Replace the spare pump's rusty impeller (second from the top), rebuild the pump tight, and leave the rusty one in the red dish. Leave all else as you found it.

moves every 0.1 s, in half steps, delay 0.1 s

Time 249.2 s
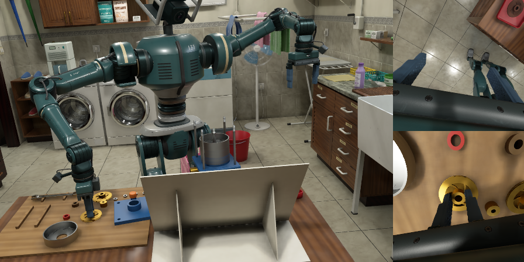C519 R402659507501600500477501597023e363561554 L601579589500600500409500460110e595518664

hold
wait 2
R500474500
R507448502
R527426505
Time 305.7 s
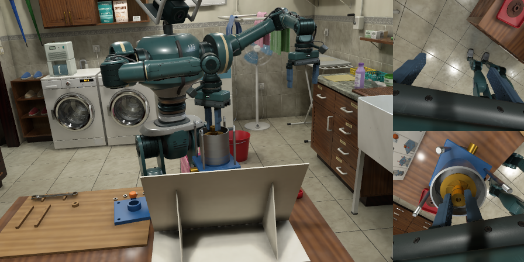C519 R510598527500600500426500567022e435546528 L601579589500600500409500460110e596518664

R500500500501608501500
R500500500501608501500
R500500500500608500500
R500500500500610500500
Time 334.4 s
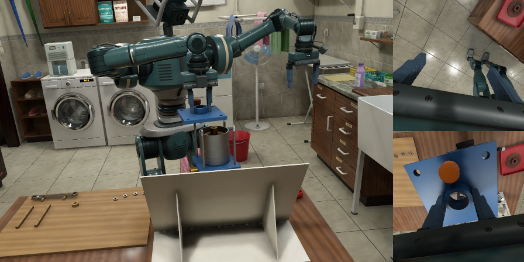C519 R503582525499600500598500522046e426536528 L601579589500600500409500460110e595519664

R538516508
R514526503
R501518501
R499504501
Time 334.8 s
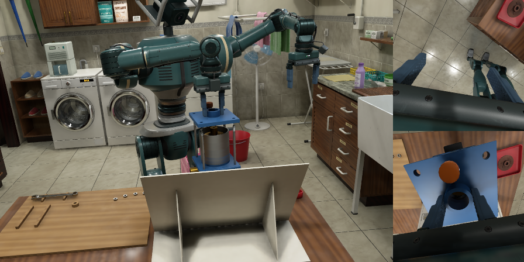C519 R510586526500600500598500522046e436537529 L601579589500600500409500460110e595519664

hold
R500496500
hold
R499498499
R500500500
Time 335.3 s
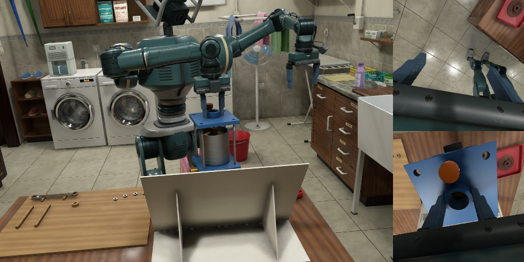C519 R510587526500600500598500522046e435538529 L601579589500600500409500460110e595519664

R500502500
R500502500
R499504501
R499506501
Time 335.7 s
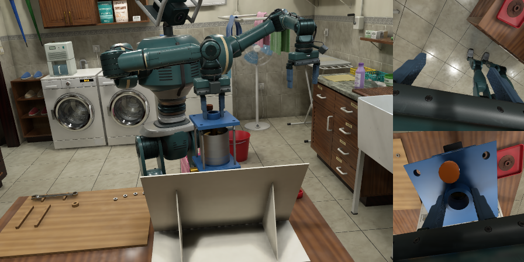C519 R510588526500600500598500522046e435538529 L601579589500600500409499460110e595519664

R500506500
R500506500
R501506501
R500506500
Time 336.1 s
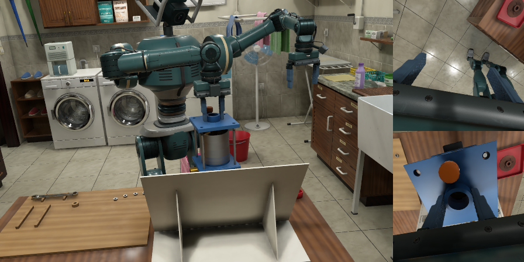C519 R510590526500600500598500522046e435539529 L601579589500600500409499460110e595519664

R500506500
R499506501e497498500
R499506501e497498500
R500506500
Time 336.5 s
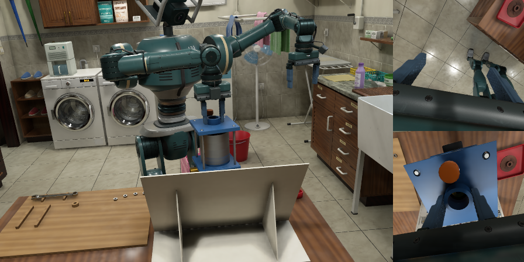C519 R510592526500600500598500522046e435540529 L601579589500600500409499460110e595519664

R500506500
R500506500
R500506500
R500506500
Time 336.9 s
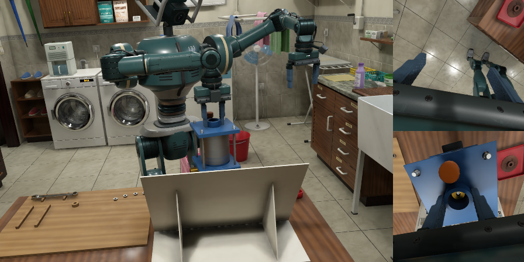C519 R510594526500600500598500522046e435541529 L601579589500600500409500460110e595519664

hold
R500500503
hold
hold
R499504501500500500510
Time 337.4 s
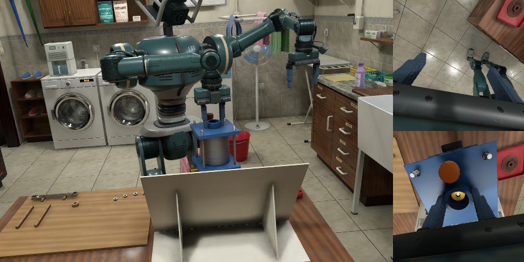C519 R510595526500600500598500522046e435541529 L601579589500600500409500460110e595519664

R499504501500500500509
hold
hold
R500486500500492500500
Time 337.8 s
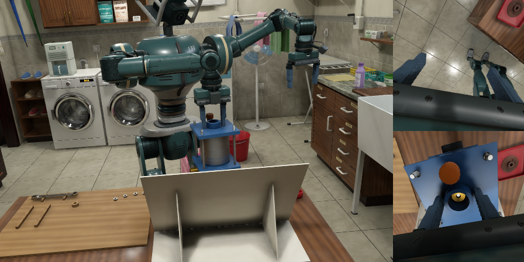C519 R510596526500600500598500522055e435542528 L601579589500600500409499460110e595519664

R500462500500480500500
R489450503500468500500
R467456506500458500500
R439470509500452500500
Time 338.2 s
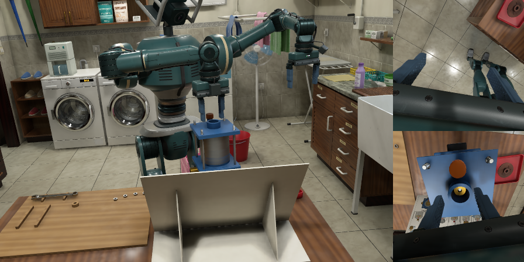C519 R508588527500600500592500539055e434539529 L601579589499600500409499460110e595519664

R413484514500446500500
R398490518499442501500
R395494521499442501500
R392498521500438500500
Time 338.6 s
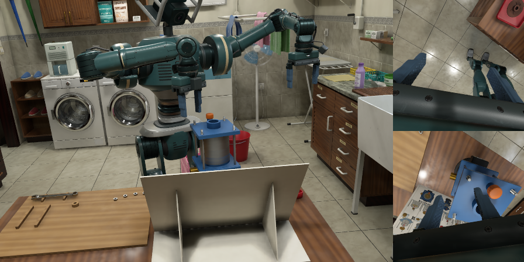C519 R489584530500600499569500573055e418538528 L601579589499600500409499460110e595519664

R392508521501434501500e395512521
R396526519500430503500
R409550518500428503500
R428576514501428501500
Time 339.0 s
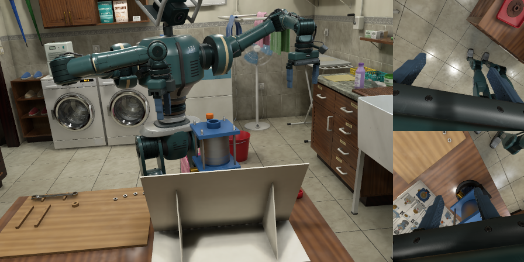C519 R467588535501600499525501597055e395541532 L601579589499600500409499460110e595519664

R447594509501432501500
R462602506501436501500
R467602506500438500500
R469602505500440500500e471530519
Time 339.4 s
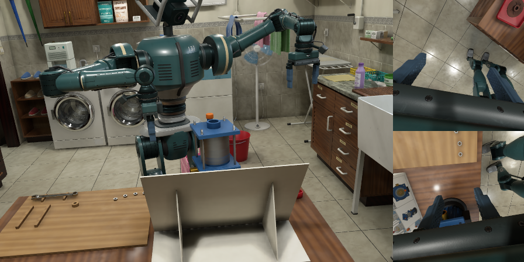C519 R456608537500600501475500597055e382551537 L601579589499600500409499460110e595519664

R469602505499440501500
R470604504499440501500
R469606505500440500500
R470602504500442500500
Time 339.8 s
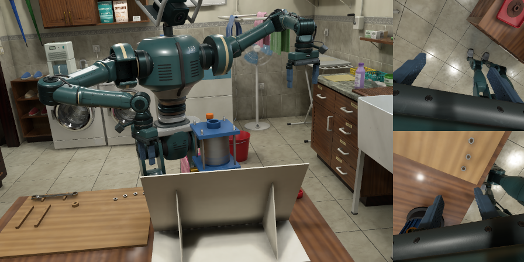C519 R449631538500600500434499575055e376559541 L601579589499600500409499460110e595519664

R474594505499444499500
R480582505499454499500
R490560501500472500500
R497536500500486500500
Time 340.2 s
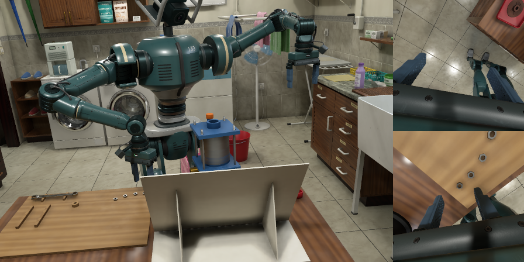C519 R443651540500600500412500547055e375565544 L601579589500600500409499460110e595519664

R500514500
hold
Re503494497
hold
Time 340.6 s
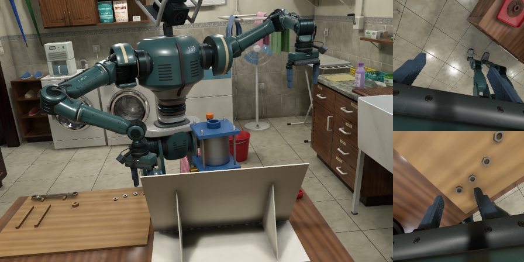C519 R443654540500600500410500543055e376567543 L601579589500600500409500460110e595519664

hold
hold
R500500500500500500467
hold
hold
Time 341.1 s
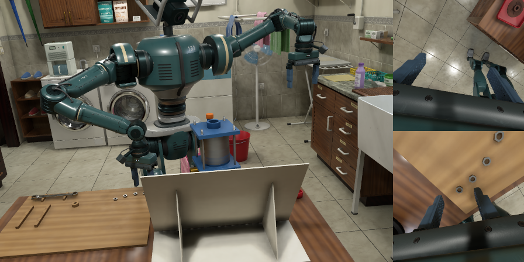C519 R443654540500600500410500543054e376566543 L601579589500600500409500460110e595519664

hold
hold
hold
hold
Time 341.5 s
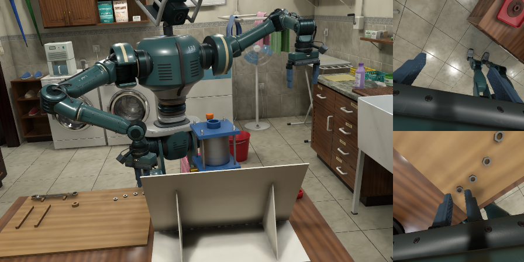C519 R443654539500600500410500543022e376566543 L601579589500600500409499460110e595519664

hold
R500502500500510500500
R499506501500530500500
R499512501500544500500
R500518503500550500500
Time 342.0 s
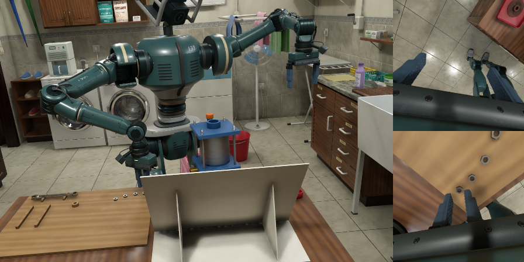C519 R443654540500600500415500552022e376567543 L601579589500600500409499460110e595519664

R500522503501540499500
R500524500500518500500
R500520500500504500500
hold
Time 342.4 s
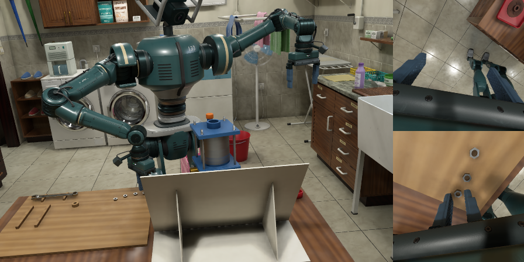C519 R443659540500600500432500573022e376570544 L601579589500600500409499460110e595519664

hold
hold
R500500500500500500478
hold
hold
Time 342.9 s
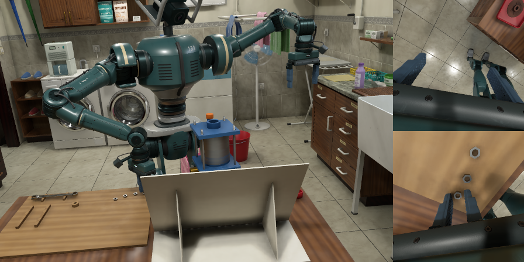C519 R443660540500600500432500573020e377570544 L601579589500600500409499460110e595519664

hold
hold
hold
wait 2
R501478499500494500500
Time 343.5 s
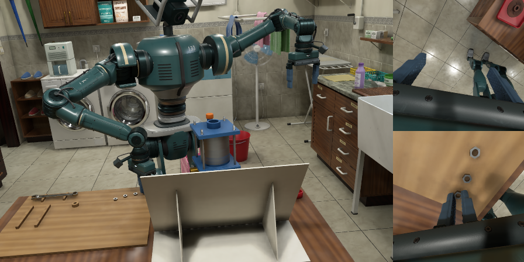C519 R443660540500600500432500573012e377570544 L601579589500600500409499460110e595519664

R501452499500486500500
R509428497500478500500
R517412495500472500500e500462492
R524404493499468501500
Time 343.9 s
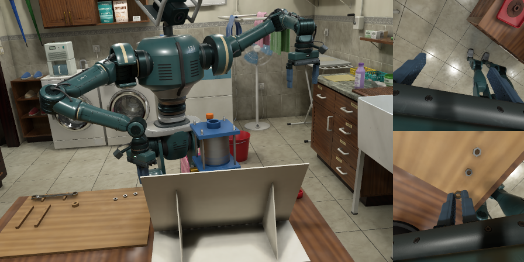C519 R445648540501600500423500564012e375567544 L601579589500600500409500460110e595519664

R527402493499468501500
R528404495501468501500
R528402492501468501500
R528402492501470501500
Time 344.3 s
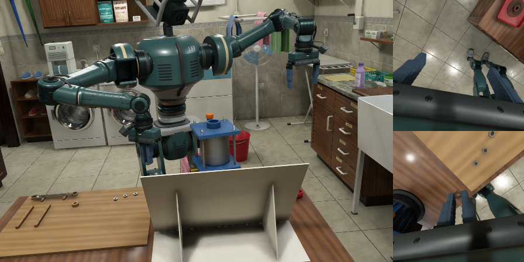C519 R451627538500600500410500544012e377559541 L601579589500600500409500460110e595519664

R528402492500470500500
R527404493500468500500e524458485 Le500500500
R528406492500468500500
R534408492501468501500
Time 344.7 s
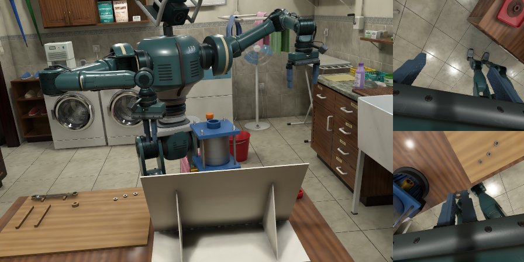C519 R457605536500600500402500522012e381550538 L601579589500600500409500460110e595519664

R540410489501468501500
R553424485500466500500
R565440481500464500500
R581460477500464500500
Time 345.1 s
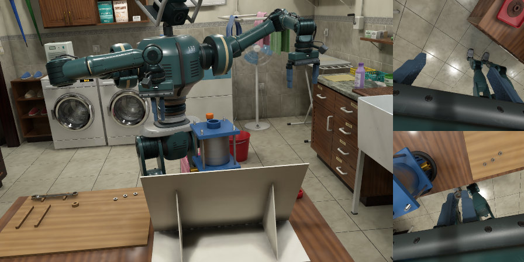C519 R467587533500600500400500496012e391543533 L601579589500600500409500460110e595519664

R591480476500468500500e590482478
R597494474499468499500e594490482
R600502471499468499500e594498488
R598506472499470499500e595498495
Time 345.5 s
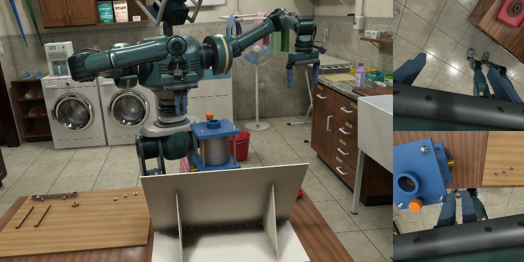C519 R487583528499600500404500471012e410539528 L601579589500600500409500460110e595519664

R598508472499470499500
R601508472500470497500
R598508472500470497500
R594506473499470499500
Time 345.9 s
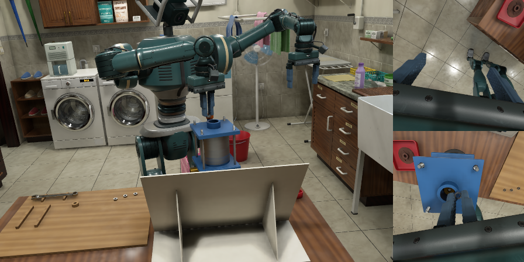C519 R508584522500600501413500450012e432539528 L601579589500600500409500460110e595519664

R585508476499474499500
R563510481499480499500
R538512488499486499500
R517510492499492499500
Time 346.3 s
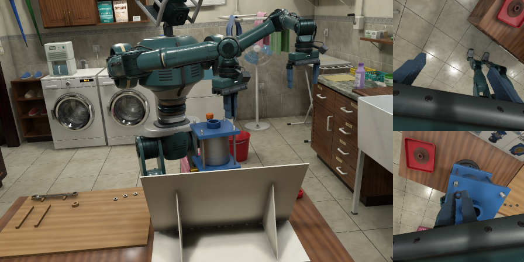C519 R524586517500600501424500435012e451540534 L601579589500600500409500460110e595519664

hold
hold
hold
R499514499
R499526496
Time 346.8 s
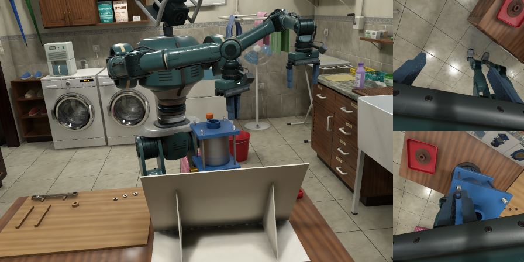C519 R526587516500600500426500433012e453540535 L601579589500600500409500460110e595519664

R499524496
R499516499
R500512500
R500518500
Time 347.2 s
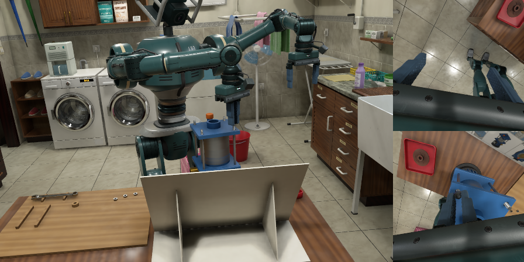C519 R525591516500600500425500433012e453542534 L601579589500600500409499460110e595519664

R500526500
R500530500
R499530501
R499528501
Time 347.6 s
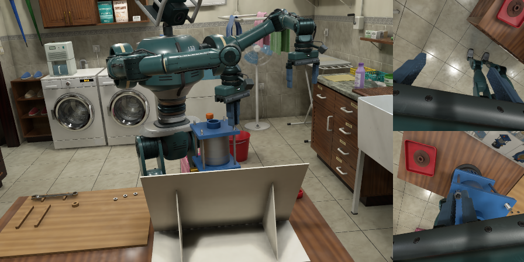C519 R525591516501600499425500433012e453543534 L601579589500600500409500460110e595519664

hold
hold
R499510501
R500492497
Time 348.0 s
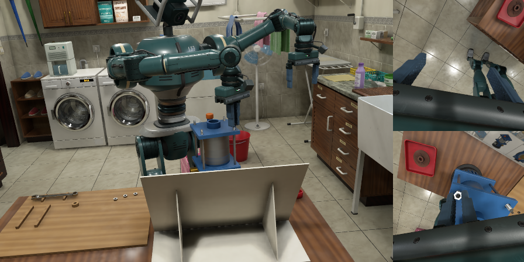C519 R525592516501600500425501433012e453543534 L601579590500600500409499460110e595519664

R500478497
R499470499
R500482503
R501494501
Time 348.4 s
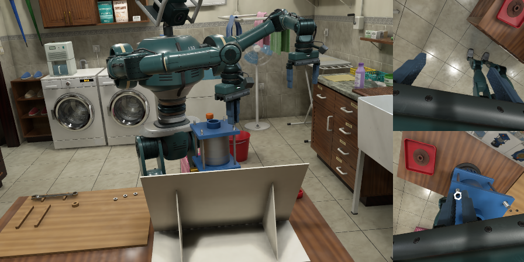C519 R525589516500600500425500433012e453542534 L601579589500600500409499460110e595519664

hold
hold
R483500505
R466502511
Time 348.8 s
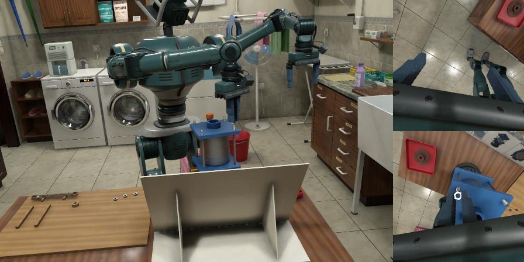C519 R525588516500600500425500433012e453541534 L601579589500600500409500460110e595519664

R460508511
R464514509
R479520507
R491524503
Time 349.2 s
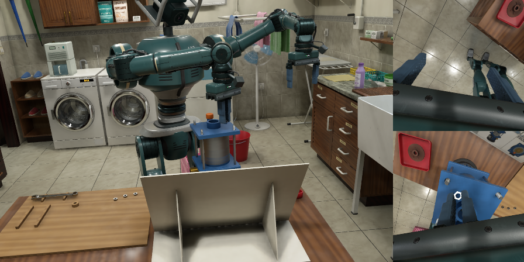C519 R518590518500600500425500433012e444542531 L601579589500600500409499460110e595519664

R500520500
R500514500
hold
R500502500
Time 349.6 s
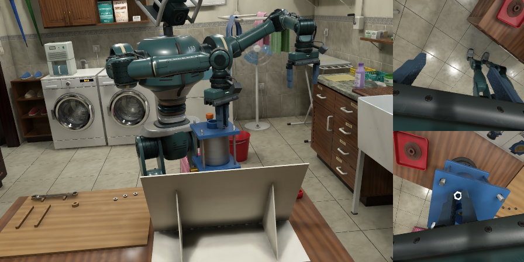C519 R517594519500600500425500433012e443544530 L601579589500600500409499460110e595519664

hold
hold
R500502500
R500504500
R500506500
R500500500
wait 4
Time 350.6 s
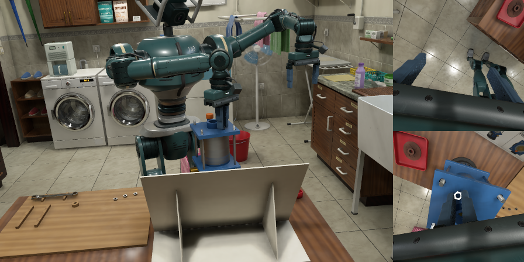C519 R517594519500600500425500433012e443544530 L601579589500600500409499460110e595519664

hold
R500500500500500500510
hold
hold
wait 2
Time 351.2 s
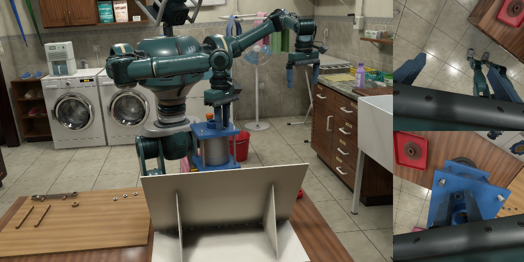C519 R517594519500600500425500433022e443544530 L601579589500600500409499460110e595519664

hold
R501504499499498501500
R501508499
R501506499500498500500
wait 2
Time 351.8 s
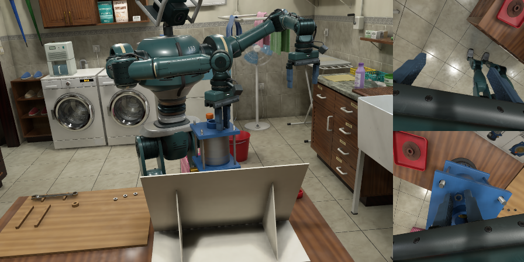C519 R517596518499600500426499432022e443545530 L601579589500600500409499460110e595519664

hold
R500500500500500500478
hold
hold
hold
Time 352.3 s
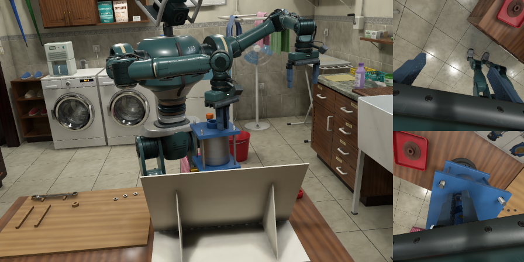C519 R517595518500600500426500432013e443545530 L601579589500600500409499460110e595519664

hold
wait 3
R500482500
R501464501
R504454501
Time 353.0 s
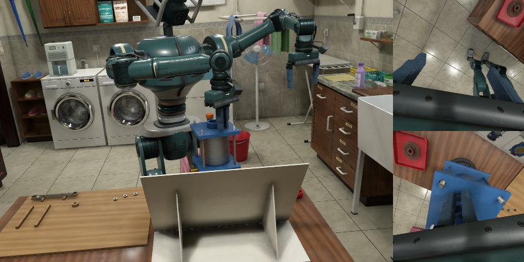C519 R517594518500600500426500432012e443544530 L601579589500600500409499460110e595519664

R510458499500502500500
R524472493
R537490492500502500500
R537504492
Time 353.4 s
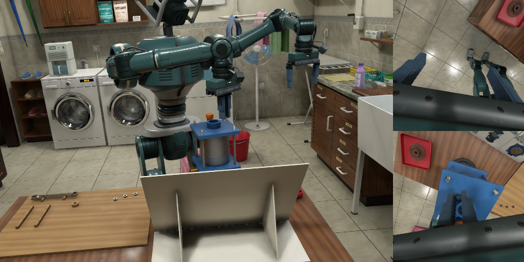C519 R520586518500600500426500433012e447540532 L601579589500600500409500460110e595519664

R527508493
R513506496
hold
hold
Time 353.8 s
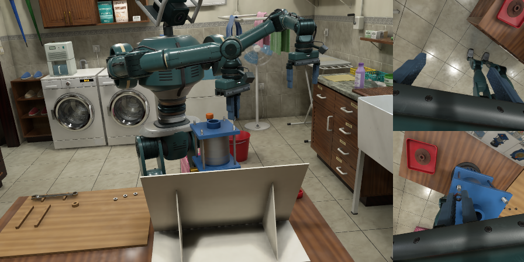C519 R526586517500600500425500433012e454540535 L601579589500600500409500460110e595519664

R500514497
R499526496
R500526497
R500518500
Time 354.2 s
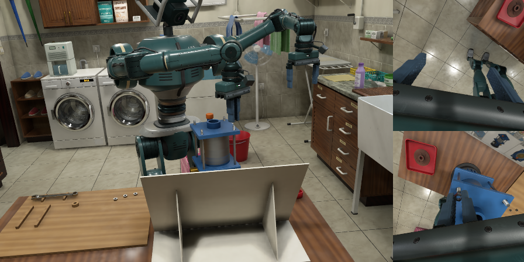C519 R526589516500600500425500433012e453542534 L601579589500600500409499460110e595519664

R500514500
R500514500
R500514500
R500514500
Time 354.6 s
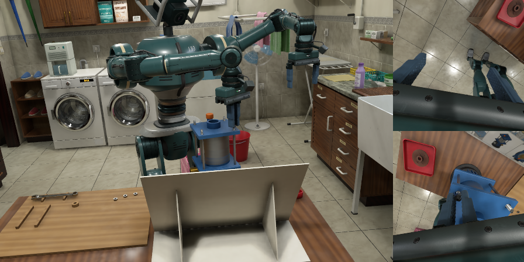C519 R526593516500600500425500433012e453544534 L601579589500600500409499460110e595519664

R500510500
hold
hold
R500504500500526500500
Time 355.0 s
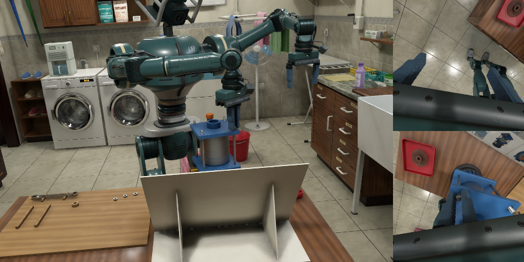C519 R526594516500600500425500433012e453544534 L601579589500600500409499460110e595519664

R500504500500554500500
R500504500501578501500
R500504500501598501500
R500504500501610501500
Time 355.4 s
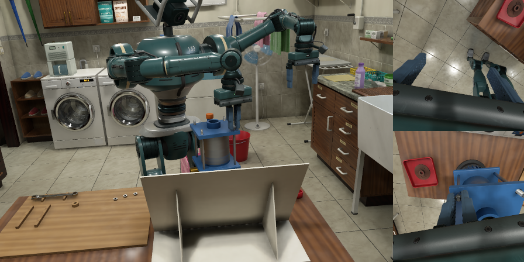C519 R526594516500600500404500472012e453544534 L601579589500600500409499460110e595519664

R500504500501612501500
R500504500501610501500
R500504500500612503500
R500504500500612503500
